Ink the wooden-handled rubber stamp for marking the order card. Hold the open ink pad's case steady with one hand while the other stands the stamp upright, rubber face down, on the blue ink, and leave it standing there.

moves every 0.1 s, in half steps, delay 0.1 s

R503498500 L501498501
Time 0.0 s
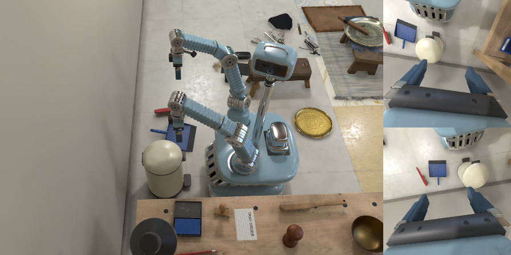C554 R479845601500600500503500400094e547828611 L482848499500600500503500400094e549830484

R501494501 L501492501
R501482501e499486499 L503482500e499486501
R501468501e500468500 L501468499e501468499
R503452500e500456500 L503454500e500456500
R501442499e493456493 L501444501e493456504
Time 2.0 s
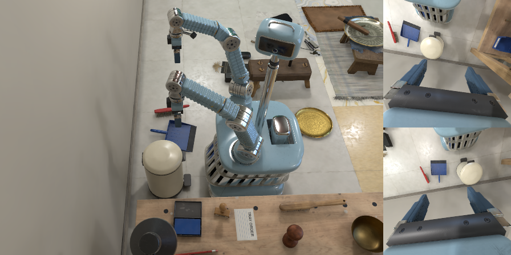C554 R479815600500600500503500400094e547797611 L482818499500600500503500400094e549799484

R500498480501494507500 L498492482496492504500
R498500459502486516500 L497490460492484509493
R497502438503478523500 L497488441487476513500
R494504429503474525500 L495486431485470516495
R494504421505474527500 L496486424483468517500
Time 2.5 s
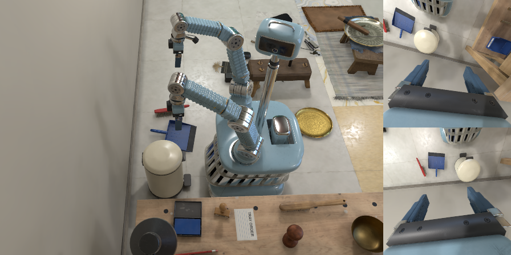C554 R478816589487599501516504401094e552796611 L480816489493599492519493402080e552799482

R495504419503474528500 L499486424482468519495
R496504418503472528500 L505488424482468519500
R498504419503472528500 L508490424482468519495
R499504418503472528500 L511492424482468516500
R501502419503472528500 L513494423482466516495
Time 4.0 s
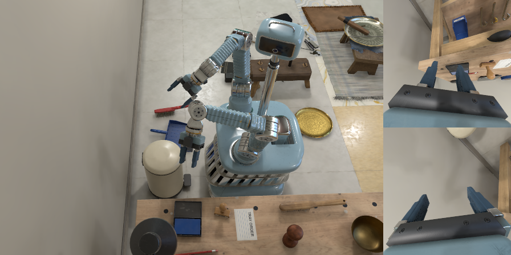C554 R478821526429567478562545436094e562794606 L494816432484575436591486461046e579800469

R516500418503472528500 L545506440483468517500
R516502421503474528500 L543508442483468517495
R518502419503472528500 L540508442483468517500
R519500418503472528500 L535506444483472514496
R520500419503472528500 L525500454486476511500
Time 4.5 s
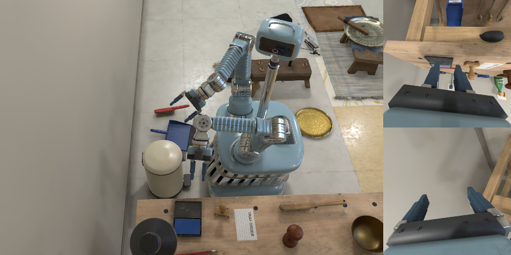C554 R482822504422549462562563453094e564794598 L504819416493563422599496489032e585801469

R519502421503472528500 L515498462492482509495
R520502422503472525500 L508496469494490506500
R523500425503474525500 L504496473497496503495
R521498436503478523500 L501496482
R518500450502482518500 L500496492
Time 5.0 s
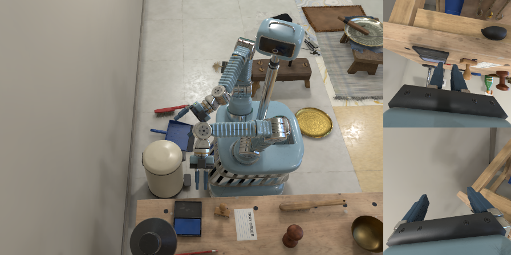C554 R486823484423533446555578469094e566795589 L506819407498559419600500498022e584801469

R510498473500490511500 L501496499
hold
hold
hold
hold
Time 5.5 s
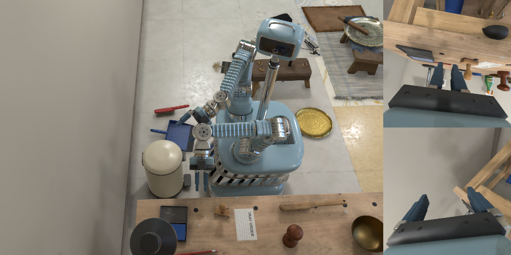C554 R487823481424530442553580472094e566796586 L506819407498559419600500497022e584801469

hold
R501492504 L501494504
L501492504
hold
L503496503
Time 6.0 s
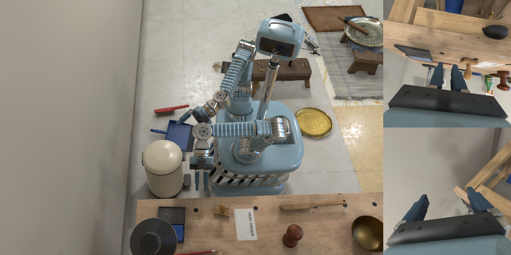C554 R487823481424530442553580472094e566795587 L506819407498559419600500497022e584801469

hold
L501496501
L486496492
L466498481
L449504467500502500500
L443510455
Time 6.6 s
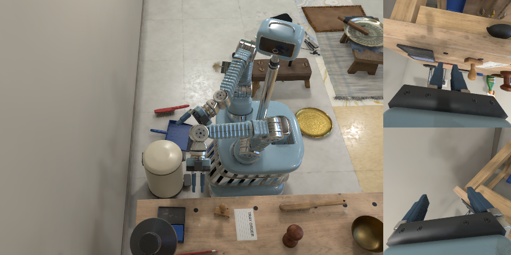C554 R487823481424530442553580472094e566795587 L500819403498559419600500497022e578800469

L449516447
L460522444
L475524451
L485524461
R503496503 L494518472
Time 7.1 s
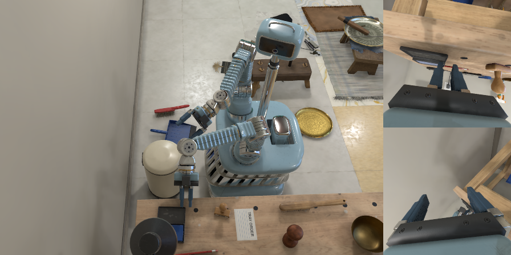C554 R487823481424530442553580472094e566795587 L491825392497559419600500497022e566800469

L498514482
L503506491500502500500
hold
L501496501
hold
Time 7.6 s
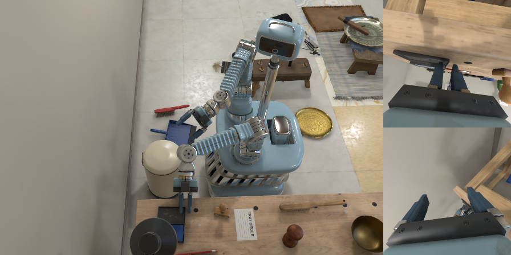C554 R487822481424530442553580472094e566795587 L490828388497559419600500496022e564801469

L501496501499500501492
L501498501
L501502501500500500500
hold
hold
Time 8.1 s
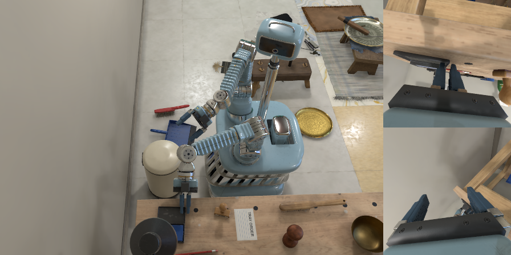C554 R487822481424530442553580472094e566795587 L490828388497559419600500496014e564801469

L501498501500500500486
hold
L503498503
L506498514500498500500
L510498530500496500500
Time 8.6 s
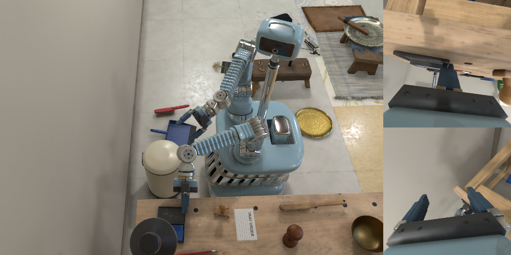C554 R487823481424530442553580472094e566795587 L490828388497559419600500496002e564801469

L515498545500492500500
L518498554500490500500
L519498558500490500500
L519498555500490500500
L516498547500492500500
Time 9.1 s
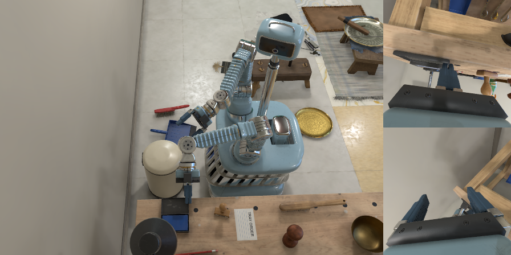C554 R487822481424530442553580472094e566795587 L494828401503558419600500504002e569800470

L512498537500494500500
L509498520
L504498510501498499500
hold
hold
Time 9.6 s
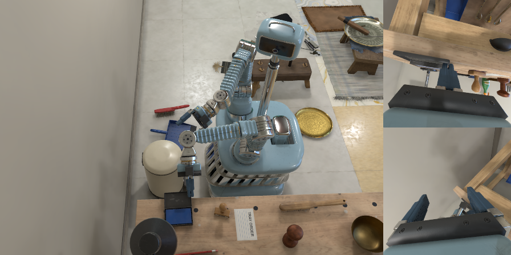C554 R487823481424530442553580472094e566795587 L496828405506559419600500507002e570800470

L501498501500500500520
hold
hold
hold
R503496500500500500492
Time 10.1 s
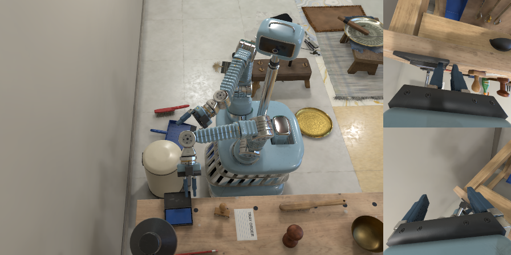C554 R487822481424530442553580472094e566795587 L496828405506558419600500507022e570800470

R501498484500494506500 L509482506501502501500
R501500465502488513491 L518460510501506501507
R504500445502482518500 L534450508500518500500
R508500432503480523492e512514445 L548456505501530499512
R512502425504476524500e509518439 L561464501501536499500e607520482
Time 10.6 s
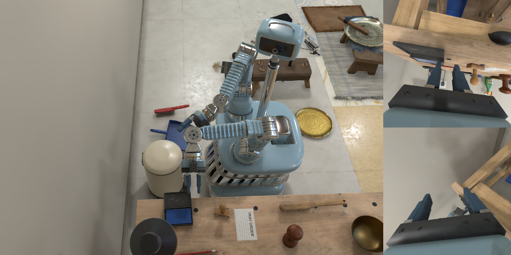C554 R488823471428522435546586479069e567797579 L501821406496559419600500495035e581801469

R516502423505474527492 L566472498503538500507
R518504422505474527500 L568480496503540500500
R520504422505474527491 L571484496501540499507
R525502423503474525500 L569488495501540499500
R527502423502474527492 L572490492503540500506
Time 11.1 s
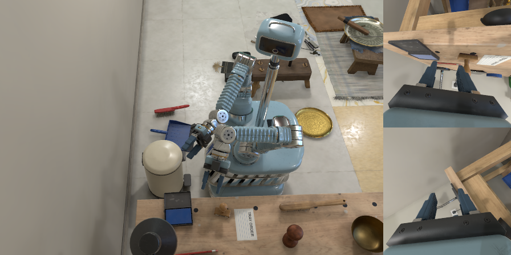C554 R492825450440511421528595491052e560802568 L518816405469561427592499461049e609811464

R532504425503474528500 L571492491503540500500e580568472
R533504426503474528492 L569494487501540499507e569572467
R530504429503474525500e443532467 L565496482501538499500e553568465
R525502435503476523500e435536470 L559496477503536497506e539560468
R514500446503480520500e438538475 L539498474501530499500e518546470
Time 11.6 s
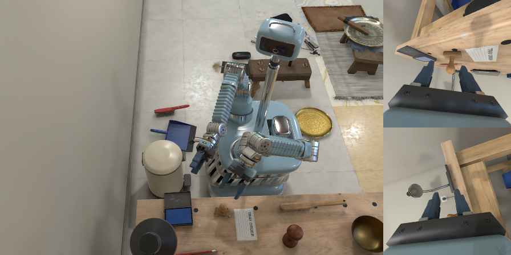C554 R498827433455503411510600499036e550807561 L534816402448562441575500434068e623825458

R505496458500484517500e446536478 L518498473501524499500e501530470
R497494469500490511500e462530479 L497498477
R494494475e476524479 L487498482500504500500
R494496483e487520482 L486496489
R497496489e491514489 L491496492500500500500
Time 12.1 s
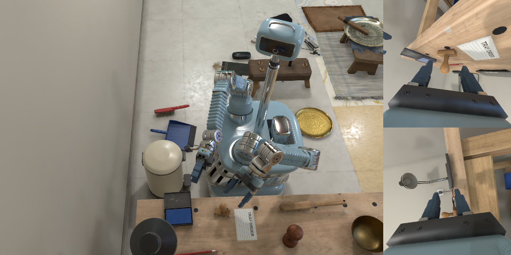C554 R499827423463500407500600501036e539815556 L536816395441563449565500424068e624832452

hold
hold
hold
R491506486 L486502492
R481514468e484540465 L469508481
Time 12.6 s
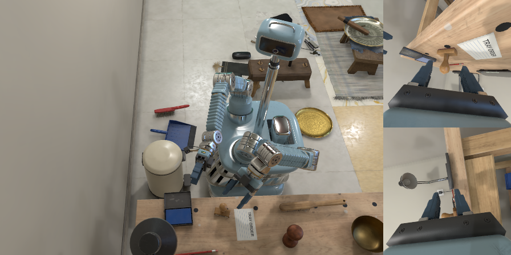C554 R498827421463500407500600500036e538817553 L534816394441563449565500424068e623831451

R474518455e481554454 L457512472
R474512455e487556451 L460510472
R481506459e497552452 L466506475
R487502468e505544458 L473506479
R493498479e507532470 L483502486
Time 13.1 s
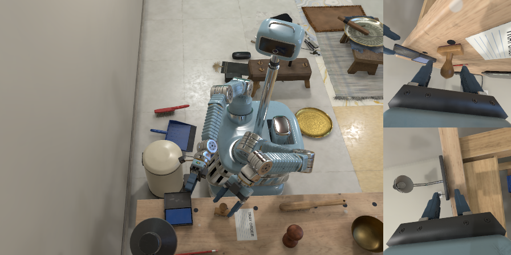C554 R492831410463500407500600501036e535830542 L524820387441563450565500424068e616829447

R498496490e507520482 L491498494
Re504510490 L497496500
R501496501
L501496501
hold
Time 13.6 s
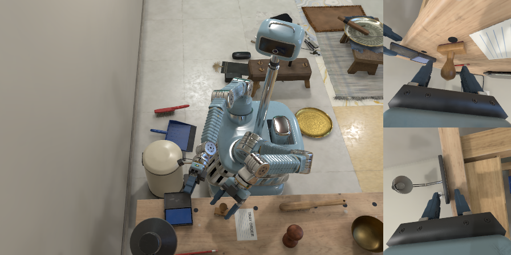C554 R491831408463500407500600500036e536832540 L523820386441563449565500424068e615829447

R503496503500500500464 L501496501500500500460
L503496503500500500460
L503496503500500500464
hold
hold
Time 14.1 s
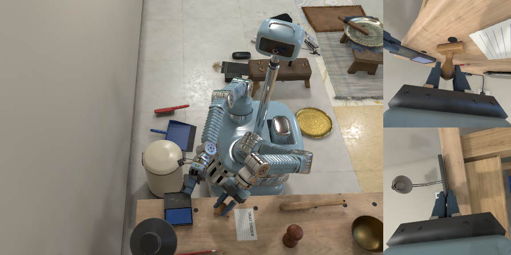C554 R491831408463500407500600501008e536832540 L523820386441563450565500424031e615828447

hold
hold
L501496501499500501504
L499494501
L493480501500498500500
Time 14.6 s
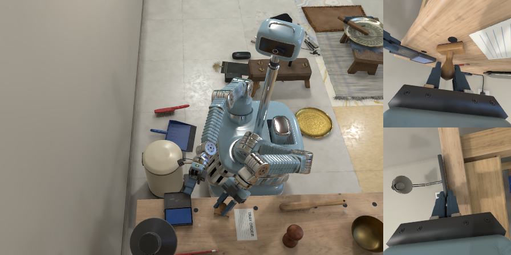C554 R491831408463500407500600501008e536832540 L523820385441563449565500424030e615829447

L480466500500494500500
L458460498500490500500
L436464494500486500500
L416472491500484500500e419452505
L407478490499482501500e408452508
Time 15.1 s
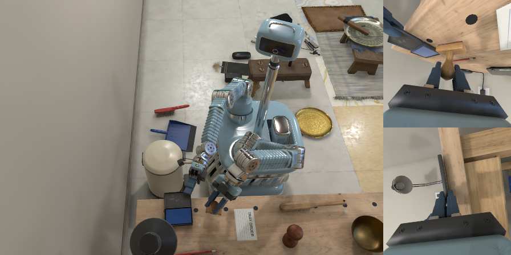C554 R491831408463501407500600501008e536832540 L510813384446564445572500430030e601818448

L401486490499480501500e401452518
L402490491497482500500e397452528
L412494492497484500500e400458534
L425498494499486501500e408470531
L443502495499488501500e431488513
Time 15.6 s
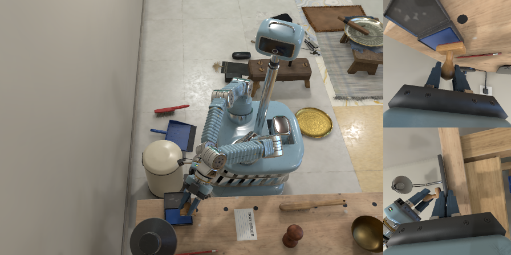C554 R491831408463500407500600501008e536832540 L488811382455563437581500441030e580809454

L458504498499492501500e452500498
L476506499500494500500e473504493
Le487504496
hold
hold
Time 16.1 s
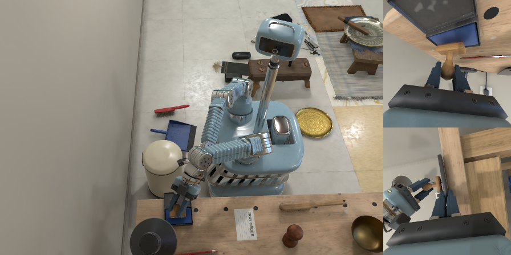C554 R491831408463500407500600501008e536832540 L480813381458563435584500446030e569807455

L503502503
L501508501
L501512501
L503510503
L503506503
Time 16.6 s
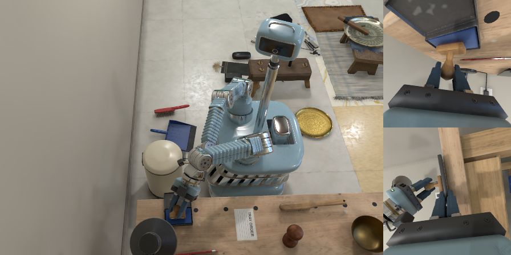C554 R491831408463500407500600501008e536832540 L480816381458563435584500446030e570807456

L503504503
L503502503
R500496503499500501500
L504500501
hold
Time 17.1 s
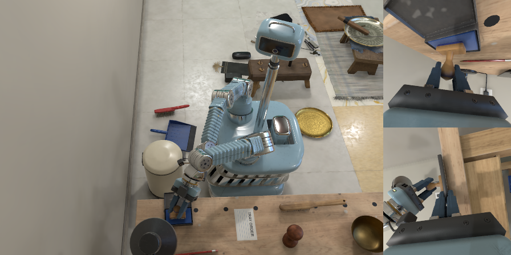C554 R491831408463501407500600501008e536832540 L480816381458563435584500446030e570807456

R501496501
hold
L504500501500500500526
hold
L501500501
hold
L503494506
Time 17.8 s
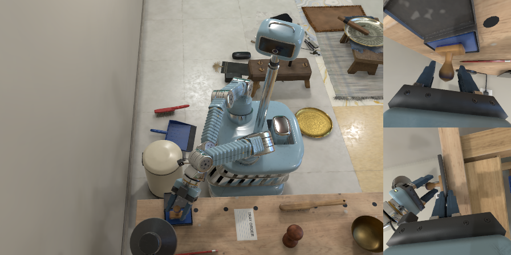C554 R491831408463500407500600500008e536832540 L480817381458563435584500446056e570807456

L513488518
R503496503500500500528 L520484531
L527484544500494500500
L527486549499486501500
L527490552497476500500
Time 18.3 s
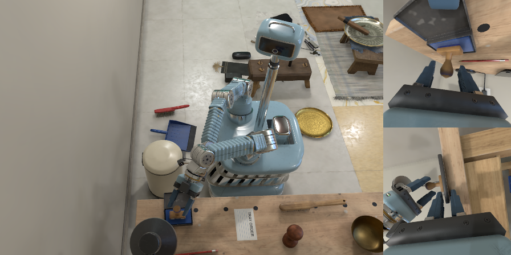C554 R491831408463500407500600500028e536832540 L483815386459563434585500447056e575806458

R500498506 L527494552497468500500
R504500521 L526498551497464500500
R513504541 L525504549497462500489
R519510561 L523510548497464500500
R521520570e464456571 L523516545497464500478
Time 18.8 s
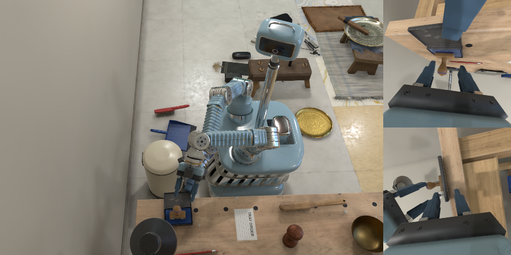C554 R493832413463500407500600500036e531826548 L490815399480561423597499474048e576803462

R518536576e463464570 L520522537497468500500
R516550578e451482567 L516528530499470501489
R509560571e419520563 L514528517499474501500
R506562562e387566558 L511528508500478500500
R502554549e380600545 L507526501499484499500
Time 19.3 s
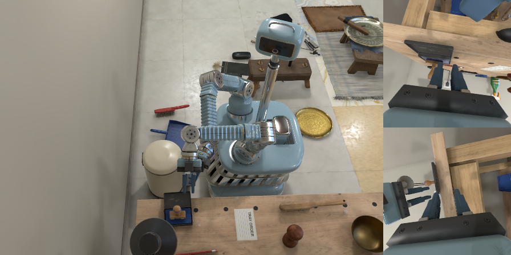C554 R496844432463500407500600500036e514826566 L494822406500559419600500500022e572802466

R500542540e393618535 L506526500500490500500
R499520524e434586519 L506522497500494500500
L504518496500498500500
L503508497
L503500500
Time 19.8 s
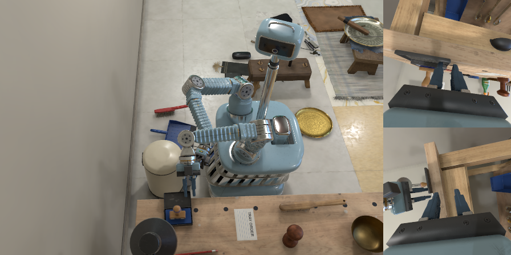C554 R496851439463500407500600500036e500842570 L495828405506559419600500507022e570801467

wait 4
R501498501
hold
R501498501
hold
hold
L501500501500500500478
hold
